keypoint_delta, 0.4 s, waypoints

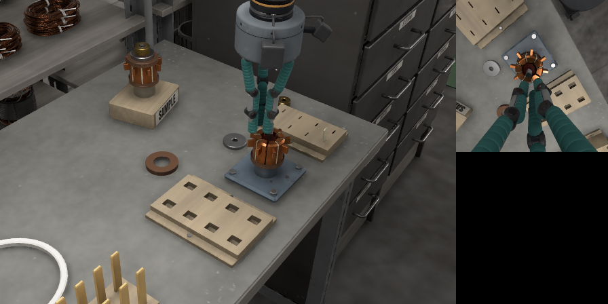R 77 563 787, 0 100 0, 88 0 -48, 12. Camera 689, 3 62 78, 100 -4 0

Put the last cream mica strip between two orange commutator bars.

R550480530498500496502500504
